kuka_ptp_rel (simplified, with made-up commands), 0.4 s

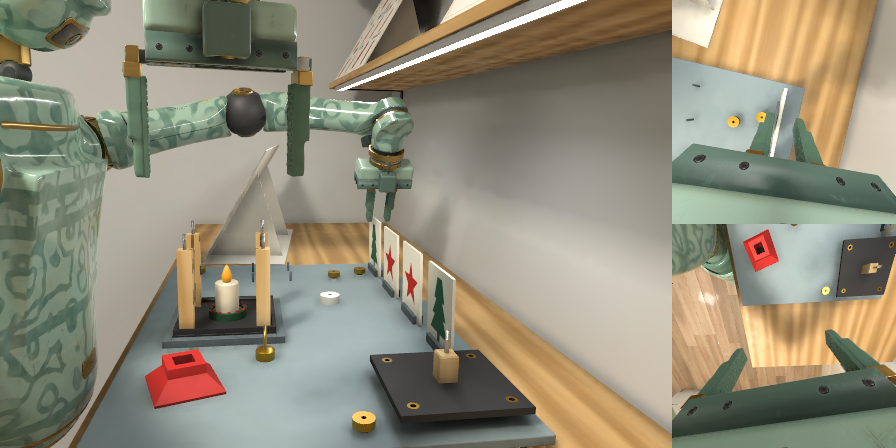R joints 137 65 -88 117 -119 150 -102, 362 -301 292, -1 1 -100, 98 18 -1, 110. L joints 117 25 -115 52 -125 115 -105, 646 338 139, 1 37 -93, 100 0 1, 27. Torso joints 275. Base. Camera 388 -738 322, 15 97 -18, 99 -15 2

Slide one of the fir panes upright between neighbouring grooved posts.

L: PTP_REL {A1 -1.46, A2 0.27, A3 0.36, A4 0.55, A5 -0.07, A6 -1.50, A7 1.62}
